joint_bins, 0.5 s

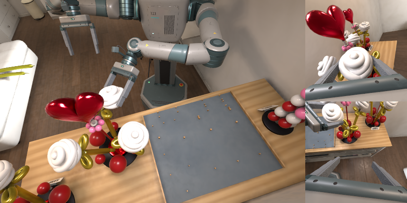R joints 125 78 -88 132 -81 91 -134, 474 -378 397, 49 9 -87, 18 -98 0, 128. L joints 95 7 -88 102 30 -76 64, 722 -165 356, 85 -33 -41, -46 -84 -29, 113. Torso joints 682. Base. Camera 1026 101 882, -51 -13 -85, -15 99 -6

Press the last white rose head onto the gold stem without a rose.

129 127 128 128 129 129 129 255 127 100 124 100 124 141 123 221 127 128 128 128
